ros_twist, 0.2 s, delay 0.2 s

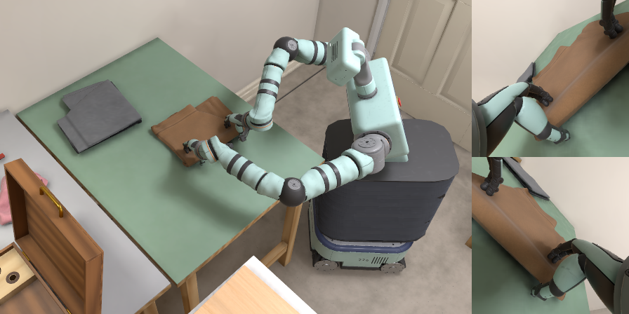R 609 33 18, 11 -11 -99, 69 -71 16, 56, tips 13 5 105, 18 73 105, 4 74 105. L 742 159 18, 11 -11 -99, -69 71 -16, 57, tips 12 -4 105, 17 -74 105, 3 -74 106. Base. Camera 568 1261 1392, 2 -63 -78, -100 -4 1

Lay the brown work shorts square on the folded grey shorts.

right_twist: {linear: {x: 0.006, y: -0.008, z: -0.001}, angular: {x: -0.02, y: 0.00, z: 0.00}}
right_gripper: {position: 0.015}
right_thumb: {thumb_x: -0.003, thumb_y: -0.018, thumb_z: -0.002}
right_index: {index_x: -0.001, index_y: 0.002, index_z: -0.005}
right_middle: {middle_x: 0.000, middle_y: -0.010, middle_z: 0.000}
left_twist: {linear: {x: 0.006, y: -0.005, z: 0.001}, angular: {x: 0.00, y: 0.00, z: 0.00}}
left_gripper: {position: 0.014}
left_thumb: {thumb_x: 0.007, thumb_y: -0.062, thumb_z: -0.020}
left_index: {index_x: 0.000, index_y: 0.046, index_z: -0.010}
left_middle: {middle_x: -0.001, middle_y: 0.034, middle_z: -0.008}
cmd_vel: {linear: {x: 0.000, y: 0.000}, angular: {z: 0.00}}
